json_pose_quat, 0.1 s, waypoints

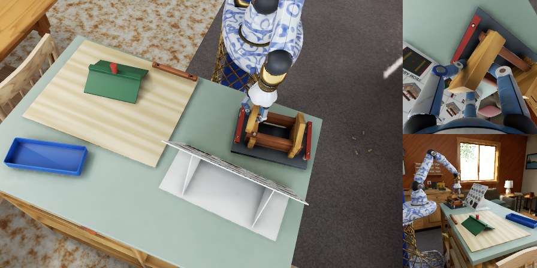R 484 -40 142, 0 -5 -100, 18 98 -5, 24, tips 0 -16 149, 16 16 149, -18 13 149. Base. Camera 1101 -265 1022, -51 5 -86, -3 100 7
{"arm": {"position": [0.484, -0.040, 0.142], "rotation": [0.001, 0.089, 0.996, -0.024], "gripper": 0.024, "thumb": [0.000, -0.016, 0.149], "index": [0.016, 0.016, 0.149], "middle": [-0.018, 0.013, 0.149]}, "base": [0.000, 0.000, 0.000]}

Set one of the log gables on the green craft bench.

{"arm": {"position": [0.477, -0.110, 0.128], "rotation": [-0.001, 0.100, 0.995, -0.024], "gripper": 0.011, "thumb": [0.000, 0.010, 0.135], "index": [0.011, 0.005, 0.146], "middle": [-0.010, 0.000, 0.144]}}
